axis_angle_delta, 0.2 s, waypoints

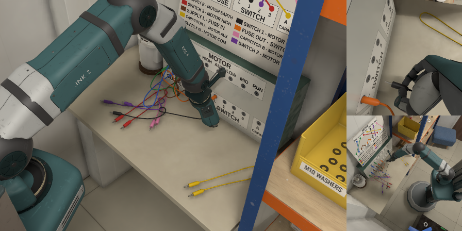R 631 -268 874, 74 20 -65, -48 -51 -71, 0, tips 19 37 106, 19 58 108, 6 45 62. Base. Camera -258 -393 1717, 69 19 -70, 27 -96 1

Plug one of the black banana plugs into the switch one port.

position: 2.1 -1.4 -0.3; rotation: -0.15 -0.24 -0.96 0.1; thumb: 0.2 1.7 -1.1; index: 0.3 -1.5 -1.0; middle: 0.0 0.0 0.1
base: 0.0 0.0 0.0
